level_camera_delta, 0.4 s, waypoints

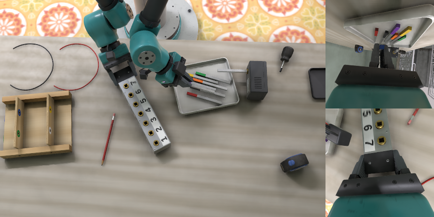R -166 1116 507, 37 59 -71, -89 0 -46, 60. L 38 1074 468, 64 74 -21, 31 1 95, 7. Camera 1140, -3 94 33, 100 3 0

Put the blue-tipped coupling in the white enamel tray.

R500501500500500500490 L501506500501500499493
